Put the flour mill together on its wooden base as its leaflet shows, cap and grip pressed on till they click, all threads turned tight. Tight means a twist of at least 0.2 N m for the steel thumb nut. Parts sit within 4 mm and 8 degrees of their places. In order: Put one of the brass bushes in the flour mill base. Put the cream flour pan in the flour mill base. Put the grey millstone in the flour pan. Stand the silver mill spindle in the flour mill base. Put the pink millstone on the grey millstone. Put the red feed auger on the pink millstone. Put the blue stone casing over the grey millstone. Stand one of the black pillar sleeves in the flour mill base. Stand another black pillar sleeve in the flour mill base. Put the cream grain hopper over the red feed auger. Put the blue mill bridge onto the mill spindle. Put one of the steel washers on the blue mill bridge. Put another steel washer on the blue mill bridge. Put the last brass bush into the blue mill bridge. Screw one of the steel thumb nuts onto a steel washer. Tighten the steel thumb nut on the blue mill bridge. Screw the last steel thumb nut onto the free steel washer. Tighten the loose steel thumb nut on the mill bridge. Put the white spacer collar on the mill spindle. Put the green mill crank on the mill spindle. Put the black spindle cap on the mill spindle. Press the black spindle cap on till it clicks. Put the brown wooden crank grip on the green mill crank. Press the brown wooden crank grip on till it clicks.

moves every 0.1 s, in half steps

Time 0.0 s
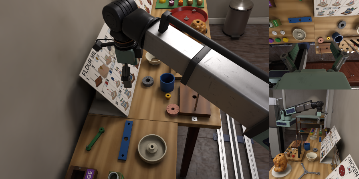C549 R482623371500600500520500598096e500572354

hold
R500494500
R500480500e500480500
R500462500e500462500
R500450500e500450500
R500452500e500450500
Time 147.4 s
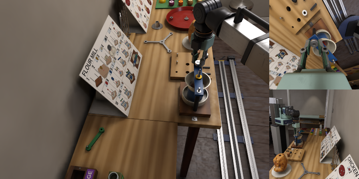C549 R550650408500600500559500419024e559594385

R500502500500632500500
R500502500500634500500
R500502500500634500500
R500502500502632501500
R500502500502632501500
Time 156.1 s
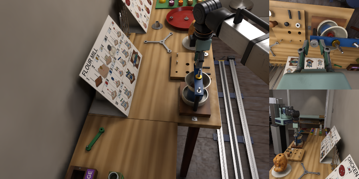C549 R550650409500600500504500400034e559594385

R500500500500358500500
R500500500500358500500
R500502500500358500500
R500500500500358500500
R500500500500358500500
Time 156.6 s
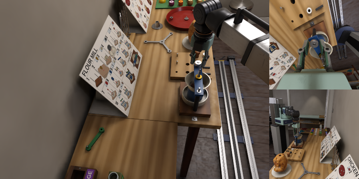C549 R550651409500600500588500453034e559594385

R500500500500358500500
R500500500500358500500
R500500500500358500500
R500500500500360500500
R500500500500360500500
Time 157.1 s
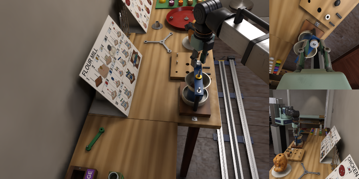C549 R550651409500600500585500552034e560594385

R500500500500358500500
R500500500501358498500
R500500500502358499500
R500500500502358501500
R500500500500358500500
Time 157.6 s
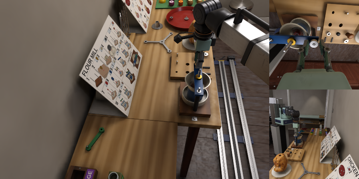C549 R550651409500600500498500600034e559594385

R500500500500358500500
R500500500500360500500
R500500500500360500500
R500500500500366500500
R500500500501404498500
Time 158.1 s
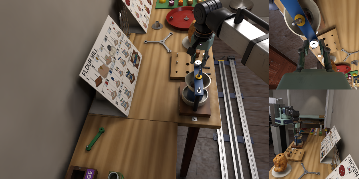C549 R550651409500600500419500559034e560594386

R500500500500448500500
hold
hold
hold
R500500500500506500483
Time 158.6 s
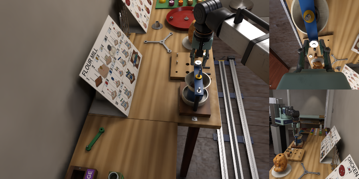C549 R550651409500600500404500529034e560594386

R500500500500518500500
R500500500500556500500
R500500500500596500500
R498502499500626500500
R498502499500638500500
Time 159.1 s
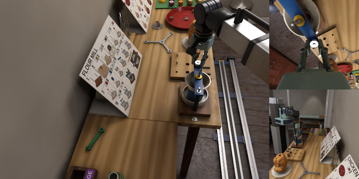C549 R550651409500600500427500569024e560594385

R498502499500640500500
R500502500500642500490
R500502500500642500500
R500500500500642500500
R498500499500642500500
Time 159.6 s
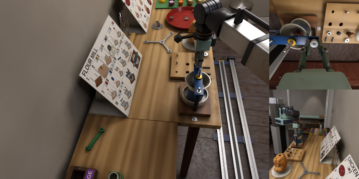C549 R550651408500600500522500598024e559594385

R498500499500642500500
R498502501499642502500
R499502502499640502500
R499502502499640502500
R499502502500642500500
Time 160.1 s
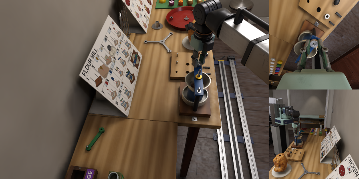C549 R550651408500600500591500541024e559594385

R499502502499642502500
R499502502499642502500
R499502502499642502500
R500502500500642500500
R500502500500642500500
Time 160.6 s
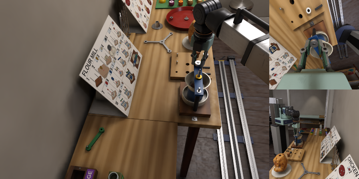C549 R550651408500600500582500442024e559594385

R500500500500642500500
R500500500500642500500
R500500500500642500500
R500502500500642500500
R500502500500642500500
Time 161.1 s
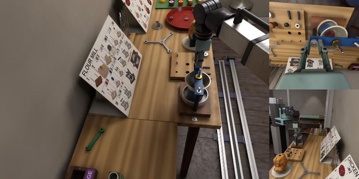C549 R550651409500600500481500402024e559594385

R500502500500642500500
R500502500500634500500
R500500500500596500500
hold
hold
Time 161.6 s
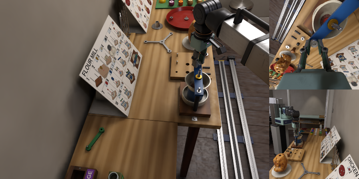C549 R550651409500600500415500447024e559594386

hold
hold
R500500500500496500510
R500500500500484500500
R500500500500446500500
R500500500500404500500
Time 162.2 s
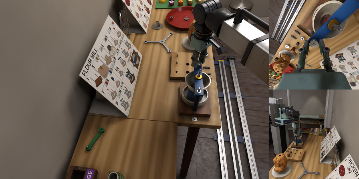C549 R550651409500600500420500440035e559594386

R500500500500374500500
R500500500500362500500
R500500500500360500500
R500500500500358500500
R500500500500358500500
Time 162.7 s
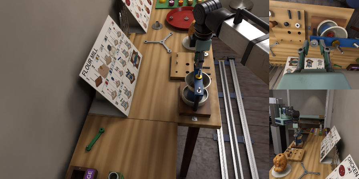C549 R550651409500600500504500400034e559594385

R500500500500358500500
R500500500500358500500
R500500500500358500500
R500500500500358500500
R500500500500358500500
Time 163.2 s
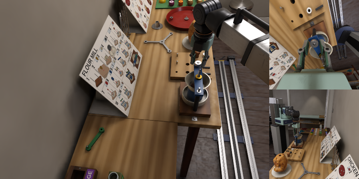C549 R550651409500600500588500453034e559594385

R500500500500358500500
R500500500500360500500
R500500500500360500500
R500500500500358500500
R500502500500358500500
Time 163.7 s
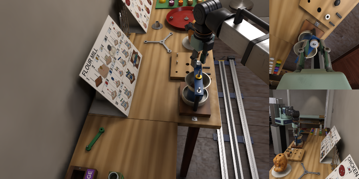C549 R550651409500600500585500552034e559594385

R500502500500358500500
R500500500500358500500
R500500500500358500500
R500500500500358500500
R500500500500360500500
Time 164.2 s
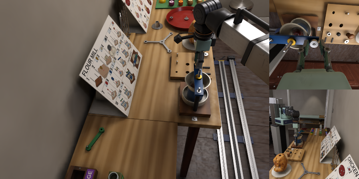C549 R550651409500600500508500600034e559595386

R500500500502360501500
R500500500502358501500
R500500500502358501500
R500500500501366498500
R500500500501404498500
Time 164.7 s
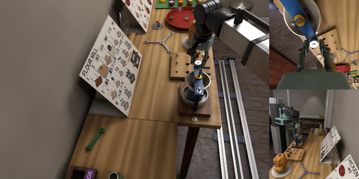C549 R550651409500600500419500558034e560595385

hold
hold
hold
hold
R500500500500504500483
R500500500500516500500
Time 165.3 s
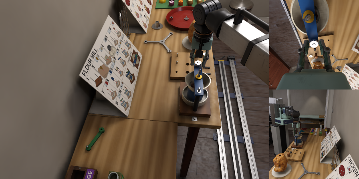C549 R550651409500600500405500530034e559595385

R500500500499554502500
R500500500499596502500
R500500500499626502500
R500500500500638500500
R500500500500642500490
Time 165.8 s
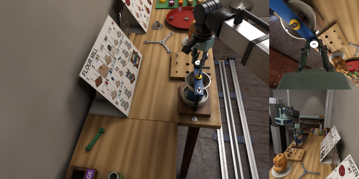C549 R550651409500600500442500582024e559595385

R500500500500642500500
R500500500500642500500
R500500500500642500500
R500500500499642502500
R500500500499642502500
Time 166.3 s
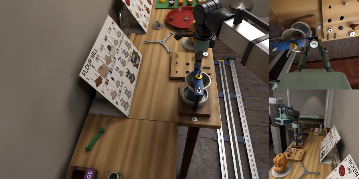C549 R550651408500600500541500591024e559595385

R500500500499642502500
R500500500500642500500
R500500500500642500500
R500500500500642500500
R500500500500642500500
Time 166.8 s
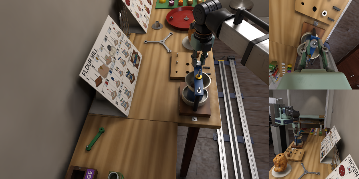C549 R550651408500600500599500511024e559595385

R500500500500642500500
R500500500500642500500
R500500500500640500500
R500500500500640500500
R500500500500642500500
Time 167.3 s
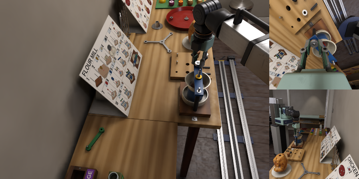C549 R550651408500600500560500420024e559595385

R500500500500642500500
R500500500500642500500
R500500500502642501500
R500500500502642501500
R500500500502642501500
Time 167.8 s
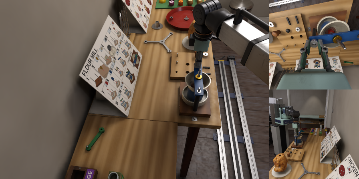C549 R550651409500600500462500408024e559595385

R500500500502634501500
R500500500500596500500
hold
R500500500500518500500
hold
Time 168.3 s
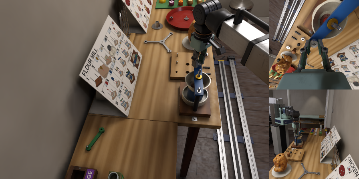C549 R550651409500600500415500448024e559595385

hold
hold
R500500500500494500510
R500500500500482500500
R500500500500444500500
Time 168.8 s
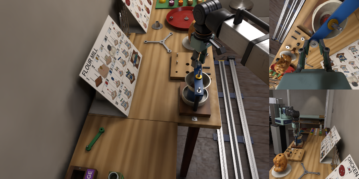C549 R550651409500600500417500444035e559595385

R500500500500404500500
R500500500500374500500
R500500500500362500500
R500500500500360500500
R500500500500358500500
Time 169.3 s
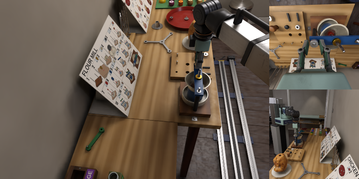C549 R550651409500600500484500401034e559595385

R500500500500358500500
R500500500500358500500
R500500500500358500500
R500500500500358500500
R500500500500360500500
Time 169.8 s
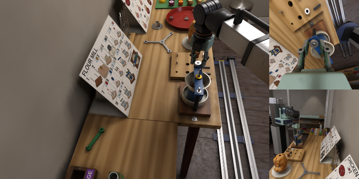C549 R550651409500600500577500436034e559595385

R500500500500360500500
R500500500500358500500
R500500500500358500500
R500500500500358500500
R500500500500358500500
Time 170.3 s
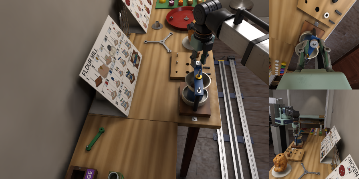C549 R550651409500600500594500534034e560595385

R500500500500358500500
R500500500500358500500
R500500500500360500500
R500500500502360501500
R500500500502358501500
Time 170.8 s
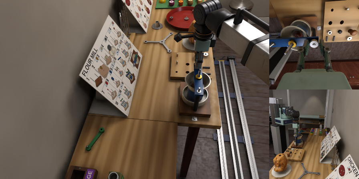C549 R550651409500600500509500600034e560595386

R500500500502358501500
R500500500501358498500
R500500500501358498500
R500500500501358498500
R500500500500366500500
